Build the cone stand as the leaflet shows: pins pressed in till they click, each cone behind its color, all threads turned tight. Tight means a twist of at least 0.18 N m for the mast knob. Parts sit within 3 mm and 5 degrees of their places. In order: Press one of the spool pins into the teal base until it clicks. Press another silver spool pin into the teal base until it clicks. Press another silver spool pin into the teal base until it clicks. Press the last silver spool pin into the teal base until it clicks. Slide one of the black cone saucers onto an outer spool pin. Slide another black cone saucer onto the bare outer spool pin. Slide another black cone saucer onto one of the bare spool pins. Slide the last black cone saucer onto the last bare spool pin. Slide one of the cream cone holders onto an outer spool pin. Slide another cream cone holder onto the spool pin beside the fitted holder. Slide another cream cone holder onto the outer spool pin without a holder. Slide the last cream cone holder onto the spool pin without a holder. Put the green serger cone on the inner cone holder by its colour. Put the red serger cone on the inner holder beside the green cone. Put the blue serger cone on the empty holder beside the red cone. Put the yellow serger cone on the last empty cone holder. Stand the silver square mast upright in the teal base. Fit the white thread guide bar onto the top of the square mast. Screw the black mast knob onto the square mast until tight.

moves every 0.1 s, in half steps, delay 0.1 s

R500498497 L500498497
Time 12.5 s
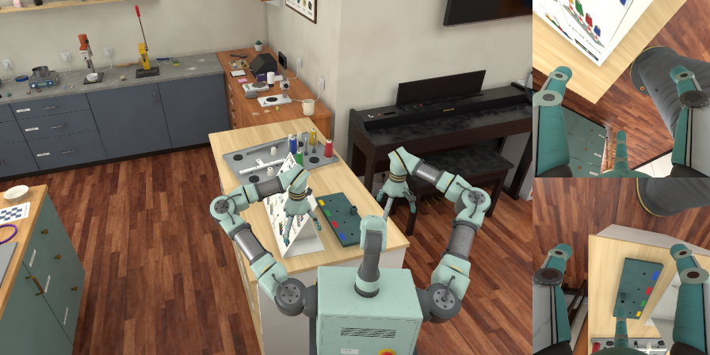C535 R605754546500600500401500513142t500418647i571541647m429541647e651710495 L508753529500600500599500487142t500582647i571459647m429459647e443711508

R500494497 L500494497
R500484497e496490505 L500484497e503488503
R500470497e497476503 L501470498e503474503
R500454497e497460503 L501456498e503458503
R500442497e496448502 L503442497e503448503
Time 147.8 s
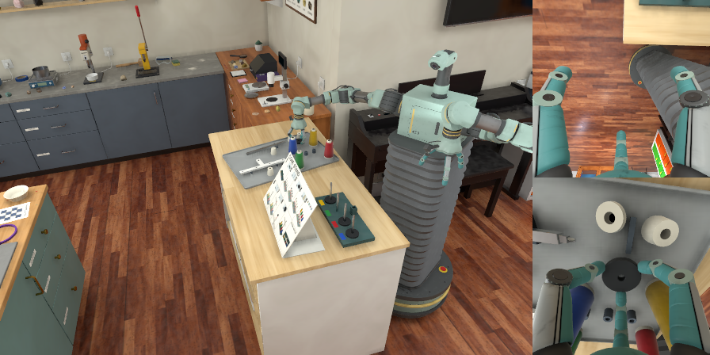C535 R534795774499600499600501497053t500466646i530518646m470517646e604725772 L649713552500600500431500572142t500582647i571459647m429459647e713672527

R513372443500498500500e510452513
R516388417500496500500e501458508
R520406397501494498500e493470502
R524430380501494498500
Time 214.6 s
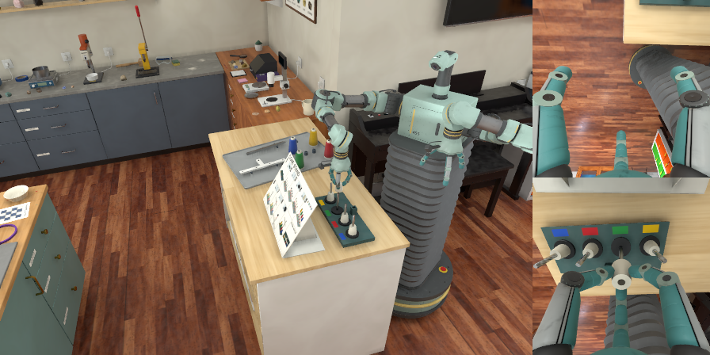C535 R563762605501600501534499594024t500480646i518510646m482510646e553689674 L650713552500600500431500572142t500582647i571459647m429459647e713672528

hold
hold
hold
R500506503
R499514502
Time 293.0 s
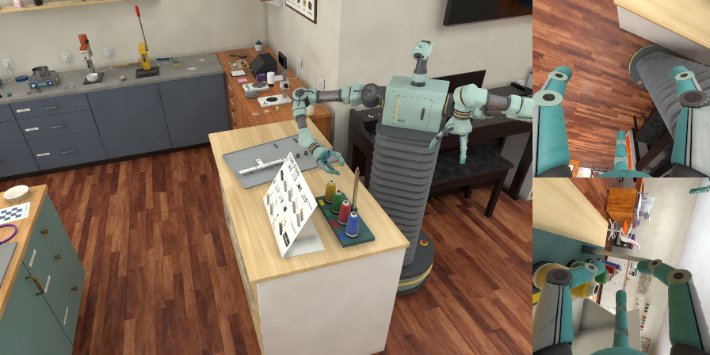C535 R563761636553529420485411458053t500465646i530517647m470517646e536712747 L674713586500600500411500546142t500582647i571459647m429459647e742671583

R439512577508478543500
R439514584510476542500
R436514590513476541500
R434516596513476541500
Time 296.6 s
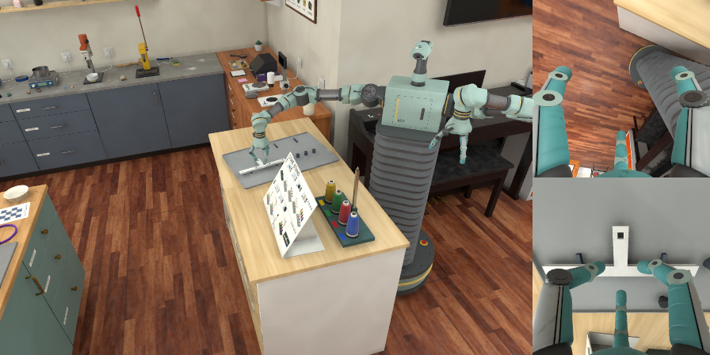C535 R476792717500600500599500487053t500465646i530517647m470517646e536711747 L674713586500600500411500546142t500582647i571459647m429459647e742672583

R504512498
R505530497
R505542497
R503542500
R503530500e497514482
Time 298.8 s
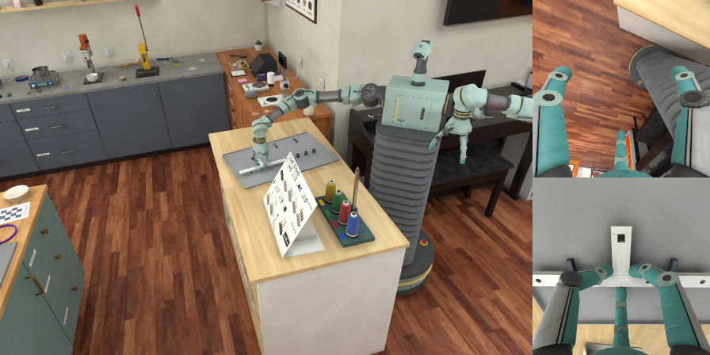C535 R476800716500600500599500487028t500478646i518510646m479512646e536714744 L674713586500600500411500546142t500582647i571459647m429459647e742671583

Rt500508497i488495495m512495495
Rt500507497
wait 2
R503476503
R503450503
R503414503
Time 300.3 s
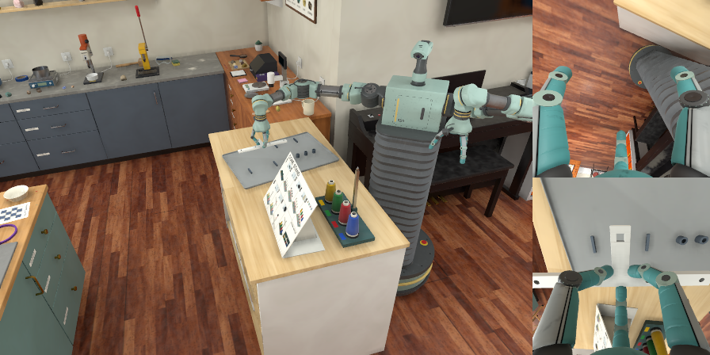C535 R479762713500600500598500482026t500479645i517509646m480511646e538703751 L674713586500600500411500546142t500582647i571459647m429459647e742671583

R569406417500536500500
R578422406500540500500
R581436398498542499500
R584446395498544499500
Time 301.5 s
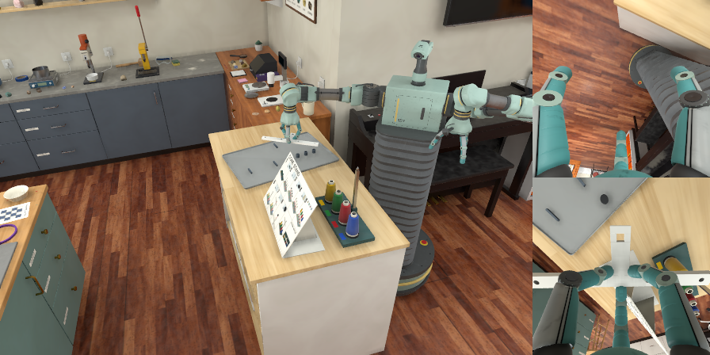C535 R515733665500600500564500424026t500479645i517509646m480511646e532700728 L674713586500600500411500546142t500582647i571459647m429459647e742671583

R588456393500546500500e501452395
R589454392500546500500e507450394
R589456392498546499500e512450394
R589456392498546499500e520446387
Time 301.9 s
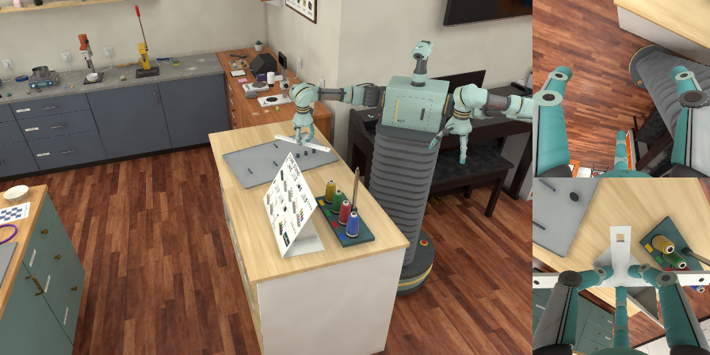C535 R528726647500600500543501410026t500479645i517509646m480511646e531693713 L674713586500600500411500546142t500582647i571459647m429459647e742671583

R588458393498546499500e527448385
R588456393500546500500
R586456392499546502500
R586456392499546502500
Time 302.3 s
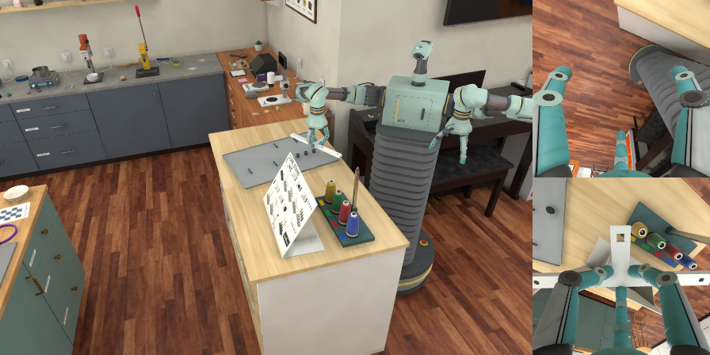C535 R541720630500600500519500402026t500479645i517509646m480511646e535685696 L674713586500600500411500546142t500582647i571459647m429459647e742672583

R588458393497546500500
R588462393498546499500
R585472397498544499500
R575492409500540500500
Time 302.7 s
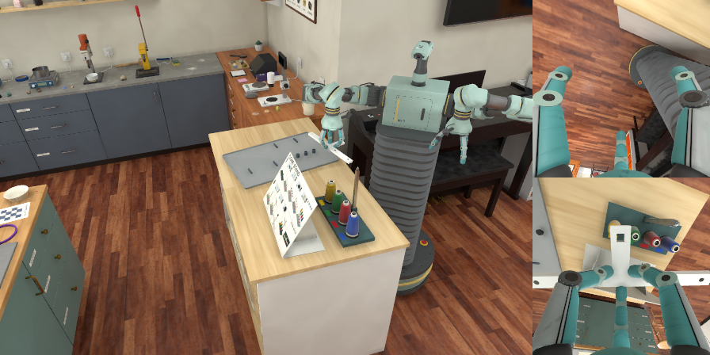C535 R555713612500600500494500400026t500479645i517509646m480511646e543680677 L674713586500600500411500546142t500582647i571459647m429459647e742671583

R562518424500534500500
R546550444499524502500
R532574464497516500500
R518580481497510500500
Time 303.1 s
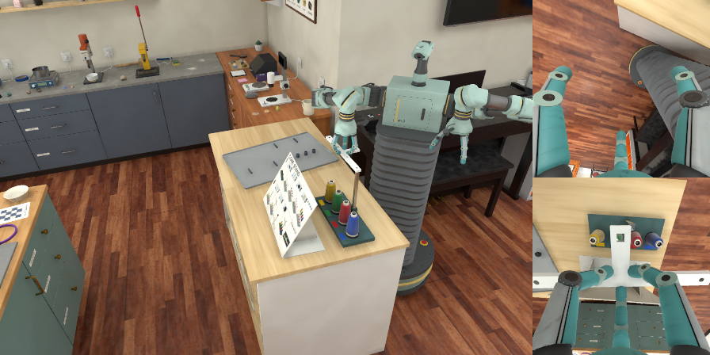C535 R566715598500600501474501403026t500479645i517509646m480511646e551681663 L674713586500600500411500546142t500582647i571459647m429459647e742671583

R508568494
R503544500
hold
hold
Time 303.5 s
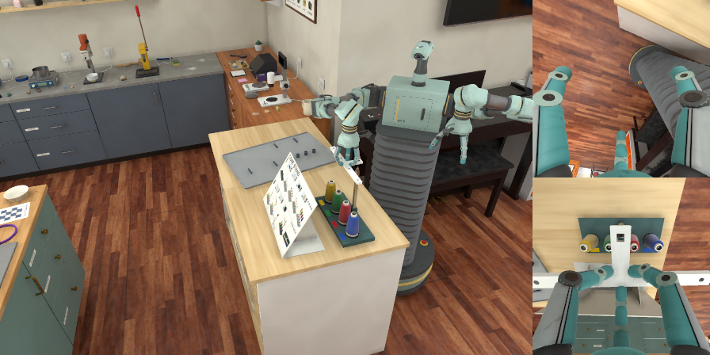C535 R568727596500600500470500405026t500479645i517509646m480511646e550690660 L674713586500600500411500546142t500582647i571459647m429459647e742671583

Rt500507497i487496494m512495495
hold
hold
Ri487495494
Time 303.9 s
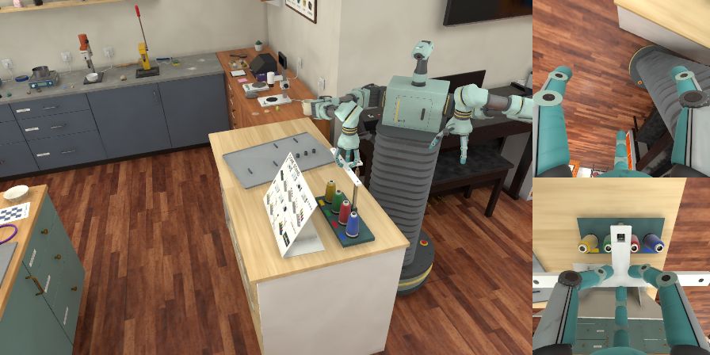C535 R568728596500600500470500405027t500479645i517510646m480512646e550691660 L674713586500600500411500546142t500582647i571459647m429459647e742671583

hold
hold
R499498504
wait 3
R497504503498498499500
R497512503495496496500
R497516503
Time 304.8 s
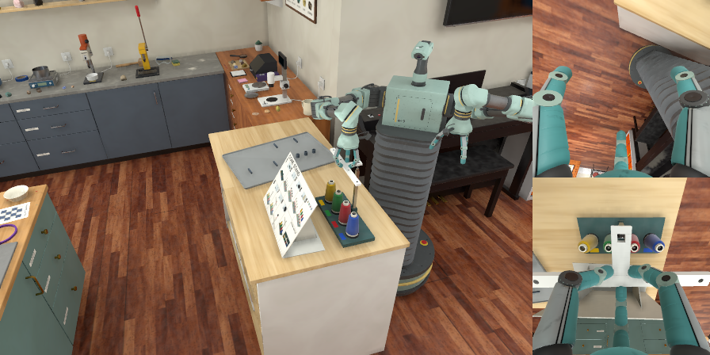C535 R567728596500600500470499405027t500479645i517510646m480512646e550691661 L674713586500600500411500546142t500582647i571459647m429459647e742671583

R497516503
R499516502
R500514503
hold
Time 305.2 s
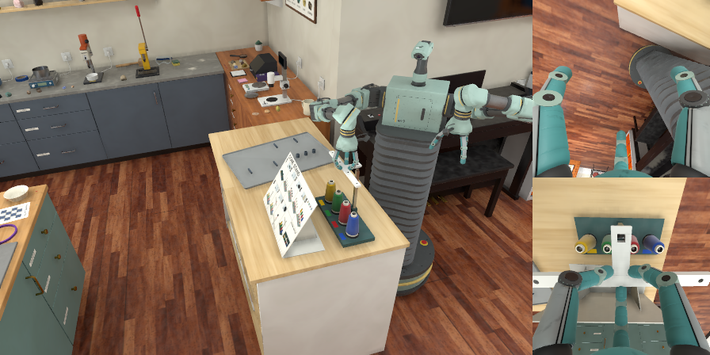C535 R567731596501600498472498404027t500479645i517510646m480512646e549694662 L674713586500600500411500546142t500582647i571459647m429459647e742671583

Ri488494494m513496495
hold
hold
R500498503
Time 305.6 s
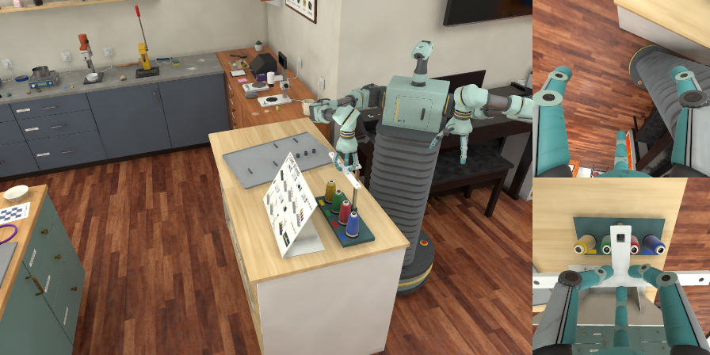C535 R567732596501600498472498404027t500479645i517510646m480512646e548696662 L674713586500600500411500546142t500582647i571459647m429459647e742671583

R502500501497500500500
hold
hold
hold
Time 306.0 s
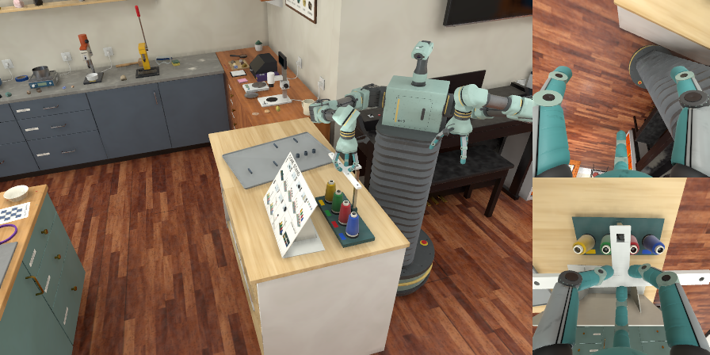C535 R567733595501600497471497404027t500479645i517510646m480512646e548696662 L674713586500600500411500546142t500582647i571459647m429459647e742671583

R502500504500504500500
R501504506500506500500
R501508506
R500510503
R500510503
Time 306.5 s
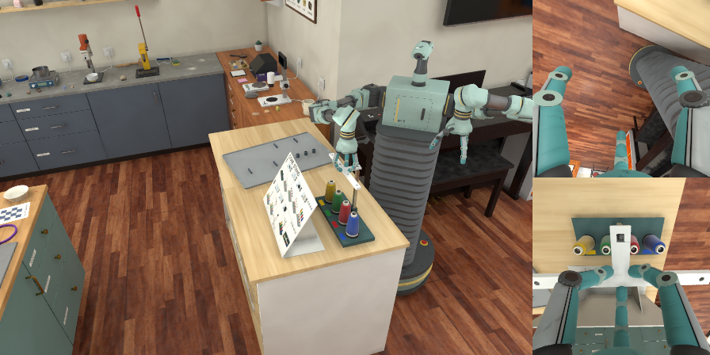C535 R567734596501600497469497405027t500479645i517510646m480512646e548697662 L674713586500600500411500546142t500582647i571459647m429459647e742671583

R500510503
hold
Ri487495494m512495495
hold
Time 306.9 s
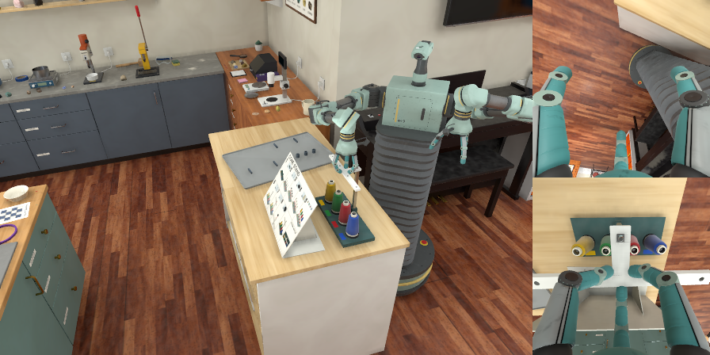C535 R567736596501600497469497405027t500479645i517510646m480512646e548698662 L674713586500600500411500546142t500582647i571459647m429459647e742671583

hold
Rt500503499i493497497m506497498
Rt500499500i500499500m501500500
Rt500498500i501501500m499501500
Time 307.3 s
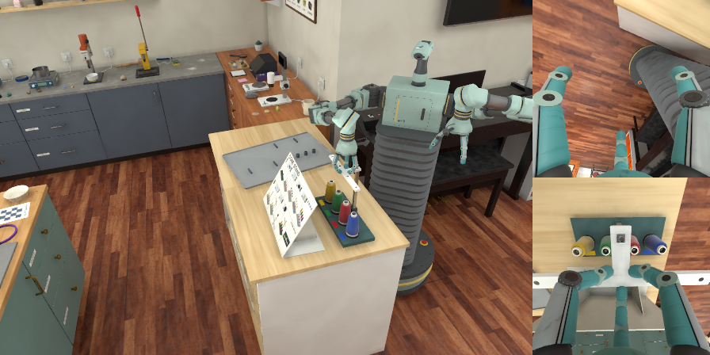C535 R567736596501600497469497405028t500478646i518510646m479512646e548699662 L674713586500600500411500546142t500582647i571459647m429459647e742671583

Rt500498500i502501500m498502500
Rt500497500i503502500m497502500
Rt500492500i509505500m493504500
Ri508505500m495503500
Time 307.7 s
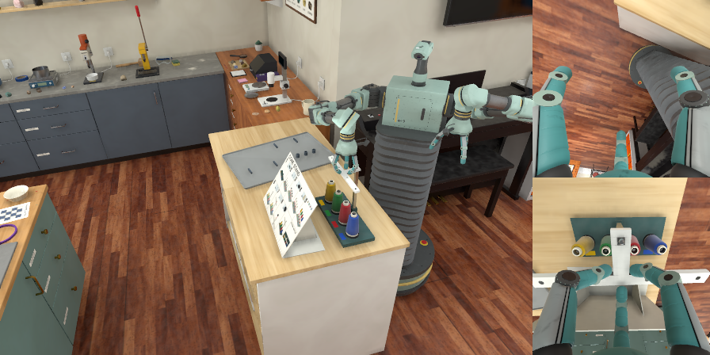C535 R567736596501600497469497405035t500475646i521512647m477514647e548699662 L674713586500600500411500546142t500582647i571459647m429459647e742671583

Rt500495501i506504500
Rm498500500
Rt500499501m499500500
Rt500499500
hold
R502486504
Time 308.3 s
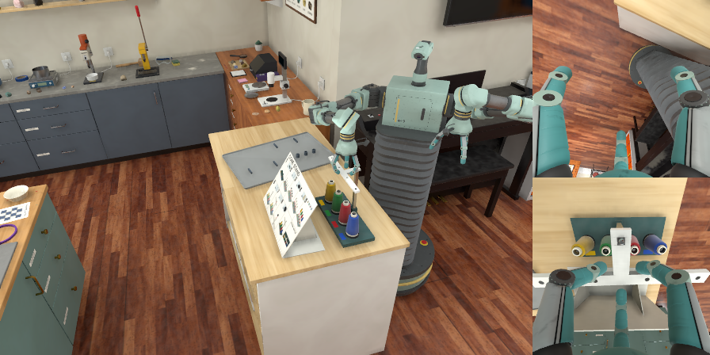C535 R567736596501600497469497405049t500468647i528516647m472516647e548698662 L674713586500600500411500546142t500582647i571459647m429459647e742671583

R502464504
R497436510500496500500
R491414524500492500500
R480412543500484500500t500501500i498499500m502499500
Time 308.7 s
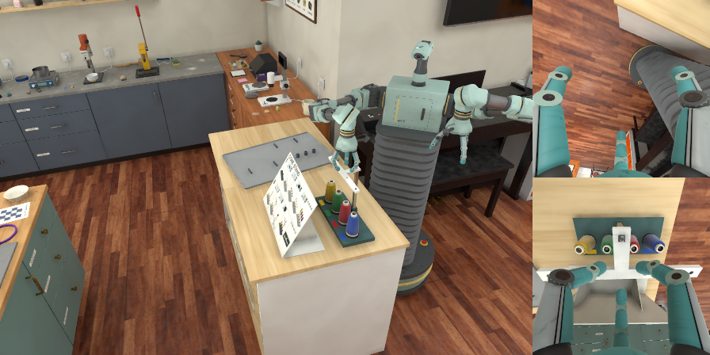C535 R566730596501600497470497405049t500467647i528516647m472516647e548695662 L674713586500600500411500546142t500582647i571459647m429459647e742671583

R469426563500478500500t500506499i492496498m507496498
R458458585500468500500t500501499i498499499m502499499
R446490603500460500500t500506498i492495497m507496497
R439520618502456501500t500499501i501501501m498501501
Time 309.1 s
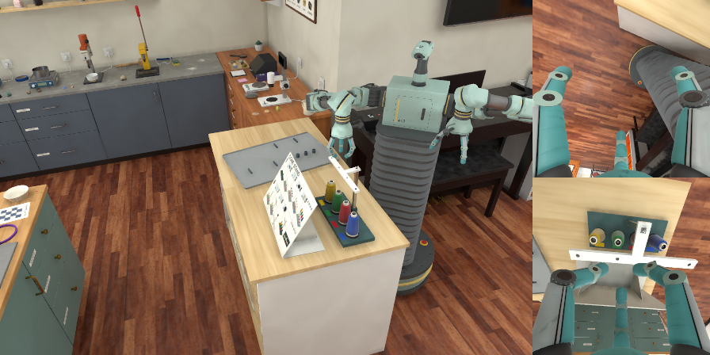C535 R562720606501600497483497402041t500470646i524514646m476514645e545687670 L674713586500600500411500546142t500582647i571459647m429459647e742671583

R437538624502454501500t500503500i496498499m504498499
R435548626502452501500t500507498i491495497m509495497
R438552625502452501500t500499500i503501501m498501501
R437552624502452501500t500496501i506503502
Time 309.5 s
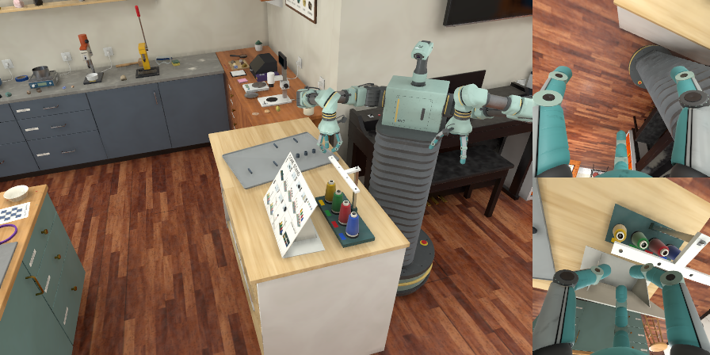C535 R551726625501600497508497400027t500476645i517510644m482511644e536690689 L674713586500600500411500546142t500582647i571459647m429459647e742672583

R438552625502452501500t500495502
R438552625502452501500
R439554624502452501500
R438554622502452501500
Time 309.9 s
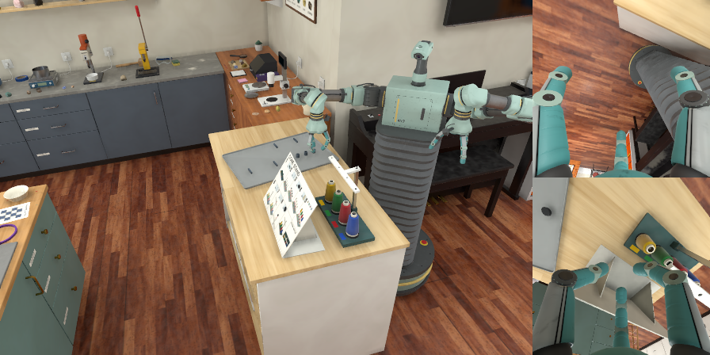C535 R541734645501600498535497406041t500471647i524514646m476514646e531695711 L674713586500600500411500546142t500582647i571459647m429459647e742672583

R439554624502452501500
R438552622502452501500
R439552624502454501500
R438552622502454501500
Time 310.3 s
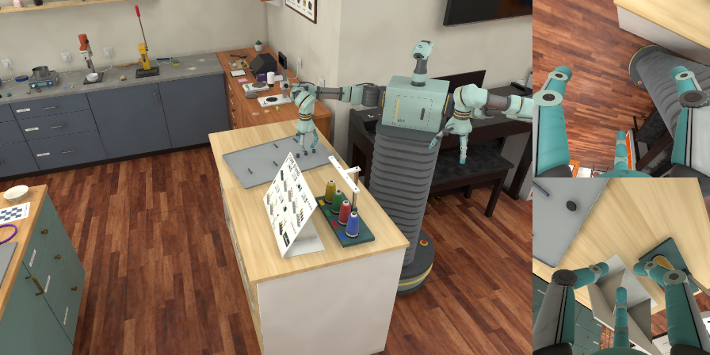C535 R530743664501600499558498419041t500471647i525514646m475514646e532699732 L674713586500600500411500546142t500582647i571459647m429459647e742672583

R439552624502452501500
R439558621500452503500
R442566618500454503500
R448578607500458503500
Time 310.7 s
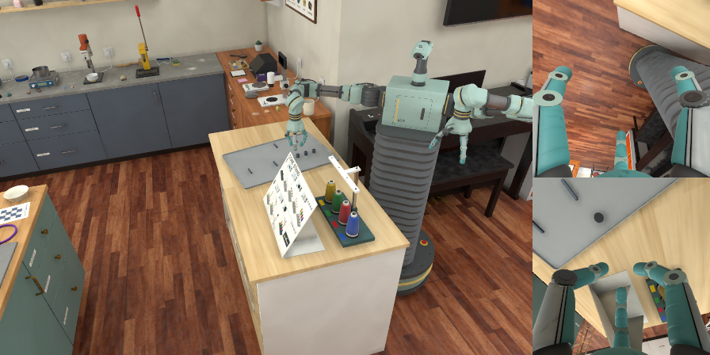C535 R520753684501600499577498436041t500471647i525514646m475514646e537703750 L674713586500600500411500546142t500582647i571459647m429459647e742672583

R454588594500464503500
R462596578502470501500
R470602561502476501500
R480608546502482501500
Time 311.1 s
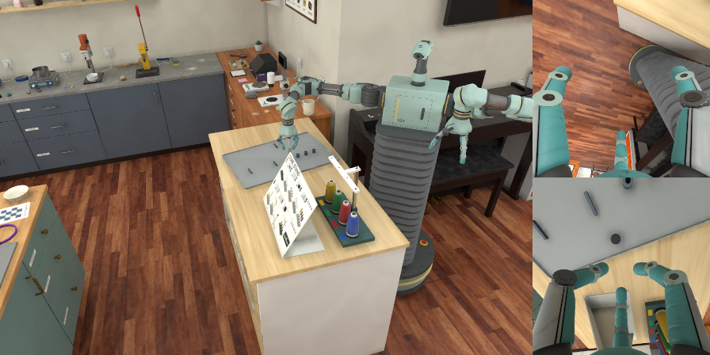C535 R512767698501600500588499453041t500471647i525514646m475514646e543704761 L674713586500600500411500546142t500582647i571459647m429459647e742672583

R486612533500488503500
R492604522
R498588512
R502562507
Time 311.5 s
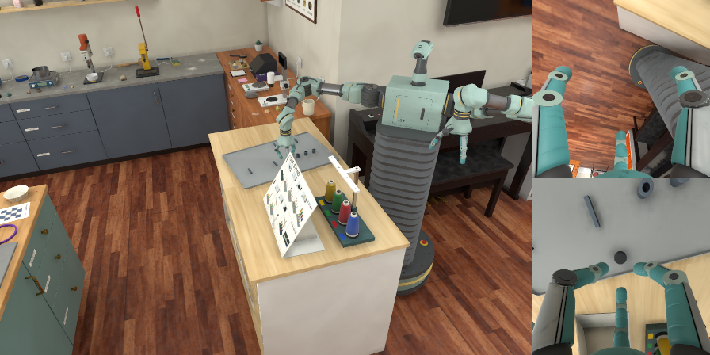C535 R510785704500600500591500459041t500471647i525514646m475514646e543704762 L674713586500600500411500546142t500582647i571459647m429459647e742672583

R503534503
hold
hold
hold
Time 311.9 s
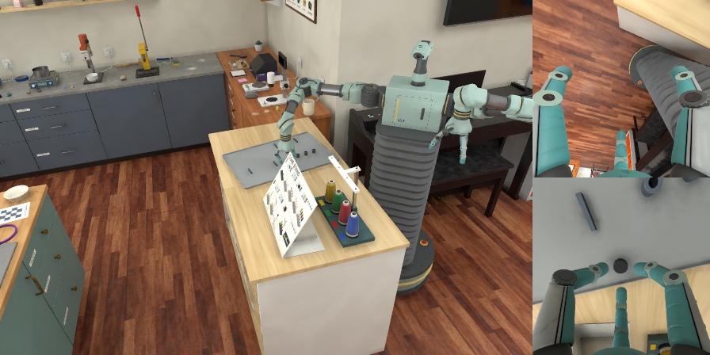C535 R510792704500600500591500459041t500471647i525514646m475514646e542705760 L674713586500600500411500546142t500582647i571459647m429459647e742672583

hold
hold
hold
R504496498
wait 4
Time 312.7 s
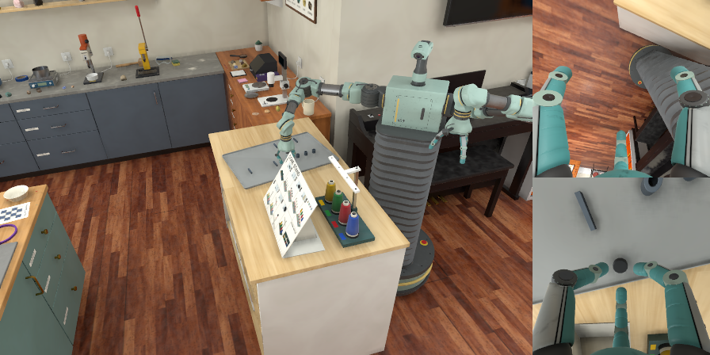C535 R510792704500600500591500459041t500471647i525514646m475514646e542705760 L674713586500600500411500546142t500582647i571459647m429459647e742672583

R502514501
R499532502t500504500i497498500m503498500
R500544503t500505500i496498500
R502546501t500505500m504498500
R503532500t500505500i496498500m504498500
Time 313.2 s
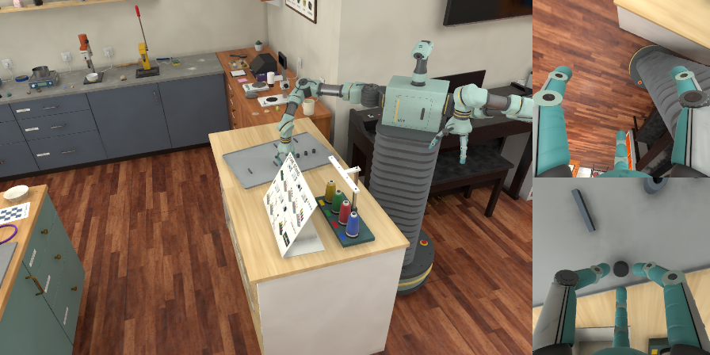C535 R509797704500600500591500459035t500475647i522513646m478513646e541706758 L674713586500600500411500546142t500582647i571459647m429459647e742672583

R502516501t500505500i496498500m504498500
Rt500505500i496498500m504498500
Rt500505500i496498500m504498500
Rt500505500i496498500m504498500
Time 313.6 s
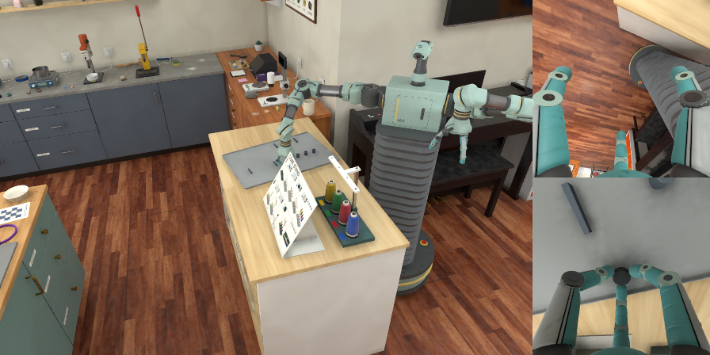C535 R509800704500600500591500459026t500480647i518511646m482511646e541706757 L674713586500600500411500546142t500582647i571459647m429459647e742672583

Rt500503498i496498498m504498498
R503494500t500509495i489493494m511493494
R503476500t500514492i482489489m518489489
R503448500500498500500t500516492i481488488m519488488
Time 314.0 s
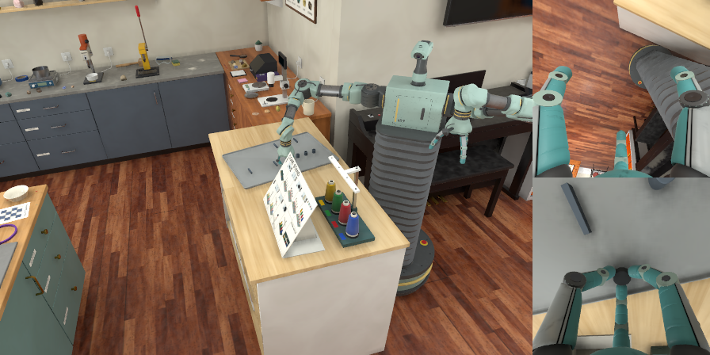C535 R509800704500600500591500459022t500482646i517510646m483510646e541706757 L674713586500600500411500546142t500582647i571459647m429459647e742672583

R507412495500492500500t500515493m519489489e515494526
R510386490500484500500e517494527
R519376480500474500500e512494520
R523376472500464500500e505494509
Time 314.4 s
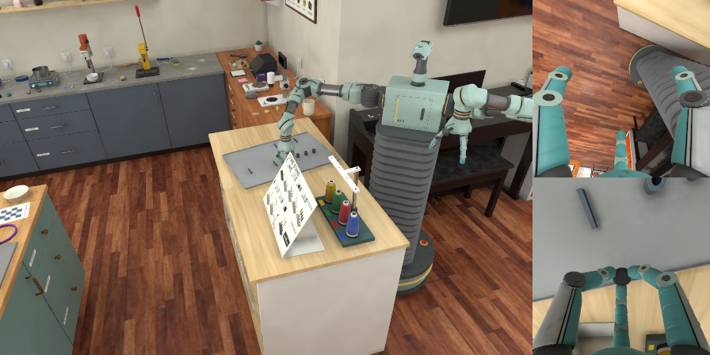C535 R510789703500600500593500462021t500483646i516510646m484510646e543705761 L674713586500600500411500546142t500582647i571459647m429459647e742672583

R528392466500456500500
R528408463500454500500
R529426462500452500500
R529436462500450500500
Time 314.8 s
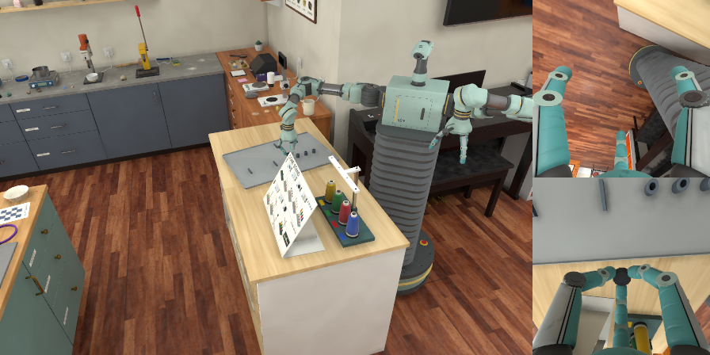C535 R513772698500600500599500483020t500483646i516509646m484510646e543704762 L674713586500600500411500546142t500582647i571459647m429459647e742672583

R530444460500450500500
R532450461500450500500
R532454461500450500500
R530458460500448500500
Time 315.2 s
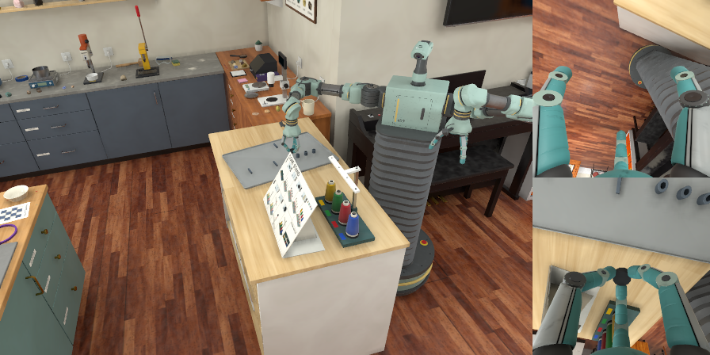C535 R518763692500600500599500510020t500483646i516509646m484510646e541703759 L674713586500600500411500546142t500582647i571459647m429459647e742672583

R532462459500448500500
R532466459500448500500
R532470459500450500500
R530470460500450500500
